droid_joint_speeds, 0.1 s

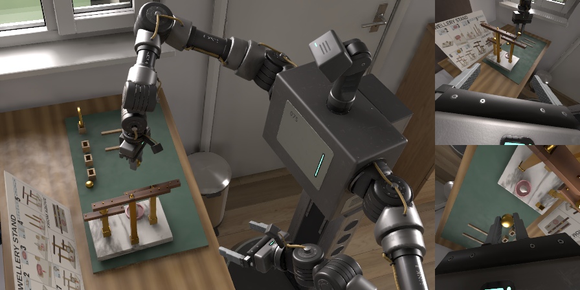R joints 113 38 -120 108 -70 13 -151, 509 -295 218, 0 0 -100, 78 62 0, 25. L joints 87 67 -78 144 -34 -4 -89, 416 140 356, 33 -83 -46, -94 -30 -13, 110. Torso joints 798. Base. Camera 885 645 1503, -38 -53 -76, -87 49 9

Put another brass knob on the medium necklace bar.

[0.12, -0.42, 0.19, 0.06, -0.05, 0.18, -0.21, 0.87, 0.01, -0.02, 0.00, 0.00, -0.01, -0.01, 0.01, 0.00, -0.002, 0.000, 0.000, 0.00]
